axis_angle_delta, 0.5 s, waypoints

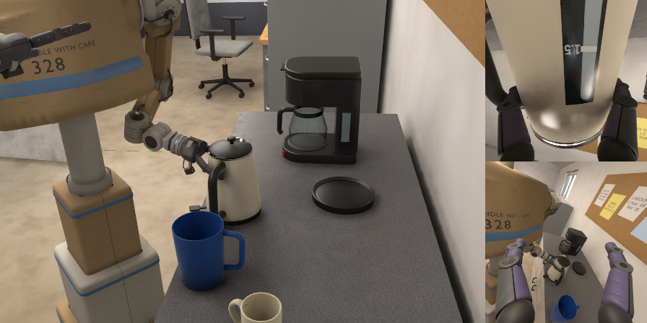R 347 -101 573, -47 88 -7, 80 46 38, 126, tips 0 -74 146, 0 74 147. L 289 304 151, 84 49 -21, -50 86 0, 126, tips 0 78 144, 0 -71 147. Camera 1287 -354 784, -73 51 -46, 59 81 -4

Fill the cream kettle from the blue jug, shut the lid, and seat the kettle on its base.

right position: 0.0 0.0 0.0; rotation: -0.50 -0.87 0.02 0.1
left position: 0.0 0.0 0.0; gripper: 10.7; thumb: 0.0 -2.8 0.7; index: 0.0 3.6 0.4
